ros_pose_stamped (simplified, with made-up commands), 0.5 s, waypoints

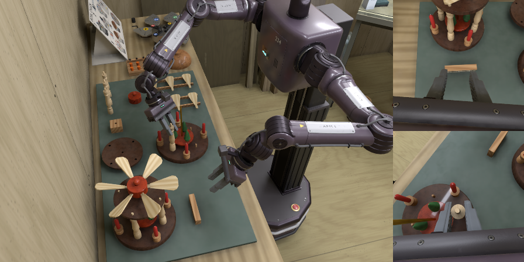R 572 75 158, -28 49 -82, 86 50 0, 20. L 529 380 196, 59 -16 -79, -26 -96 0, 37. Base. Camera 810 978 1127, -24 -65 -72, -94 35 0
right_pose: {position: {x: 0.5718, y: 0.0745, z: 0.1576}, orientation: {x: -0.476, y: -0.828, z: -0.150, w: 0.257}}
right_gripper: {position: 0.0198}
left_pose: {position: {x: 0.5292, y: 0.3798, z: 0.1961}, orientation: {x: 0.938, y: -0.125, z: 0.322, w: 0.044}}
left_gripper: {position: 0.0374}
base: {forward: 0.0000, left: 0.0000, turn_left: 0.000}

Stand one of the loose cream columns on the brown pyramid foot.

right_pose: {position: {x: 0.5717, y: 0.0741, z: 0.1452}, orientation: {x: -0.476, y: -0.827, z: -0.150, w: 0.257}}
right_gripper: {position: 0.0338}
left_pose: {position: {x: 0.5293, y: 0.3795, z: 0.1961}, orientation: {x: 0.938, y: -0.125, z: 0.321, w: 0.043}}
base: {forward: -0.0002, left: 0.0000, turn_left: 0.000}
